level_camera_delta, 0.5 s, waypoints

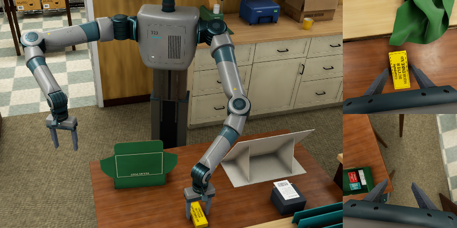R -473 1102 1286, 0 100 0, -99 0 17, 84. L 148 1316 1076, 0 100 0, -96 0 -30, 80. Base. Camera 1339, 1 58 82, 100 -2 0

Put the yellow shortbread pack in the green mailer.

R500500500500500500500 L500502500500500500495 B500500500
